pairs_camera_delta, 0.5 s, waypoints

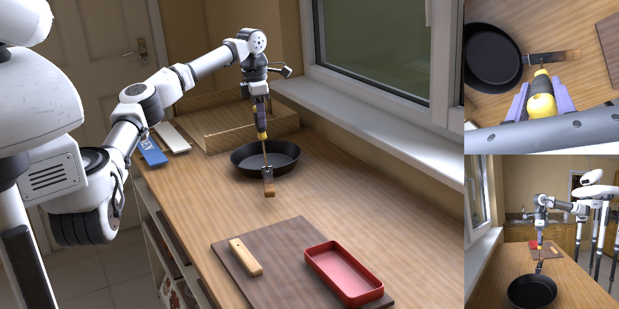R 80 -95 1517, 14 91 40, 11 39 -91, 32. Base. Camera 760, -12 -91 -40

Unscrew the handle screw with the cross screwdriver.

position x=+0 y=+3 z=+3 rotation rx=-7.8 ry=-52.8 rz=-23.6 grip=-9 | base forward=+0 left=+0 turn_left=+0.0
